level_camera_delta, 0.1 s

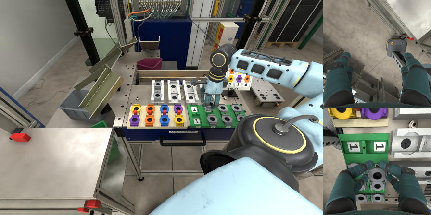R 206 444 429, 0 100 0, 0 0 100, 9, tips 19 -15 128, 19 10 127, -19 29 131, -19 -28 131. L -530 57 -183, 0 100 0, 74 0 67, 112, tips 19 66 131, 19 -66 131, -19 -66 131, -19 66 131. Base. Head -42 48. Camera 505, 0 74 67, 100 0 0

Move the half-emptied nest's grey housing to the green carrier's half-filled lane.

R501508500500500500499t500500500i500500500m500480495r500519495 L500500500 E500500
